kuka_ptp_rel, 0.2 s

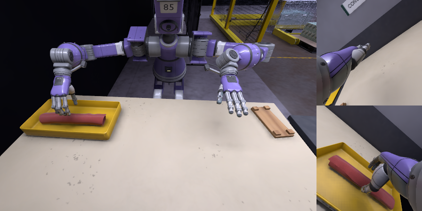R joints 103 78 -51 98 82 -64 9, 568 -399 86, 13 3 -99, 98 17 14, 66, tips 15 7 124, 21 88 126, 4 87 125, -13 87 122. L joints 134 75 -89 131 43 -64 67, 556 249 113, 44 0 -90, -90 0 -44, 30, tips 56 -104 75, 27 -143 97, 4 -154 102, -18 -145 98. Torso joints 303. Base. Camera 997 48 507, -75 -10 -66, -12 99 -2

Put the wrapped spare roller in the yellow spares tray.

R: PTP_REL {A1 2.78, A2 1.48, A3 2.65, A4 1.90, A5 2.01, A6 -5.19, A7 0.54}
L: GRIP(29.2)
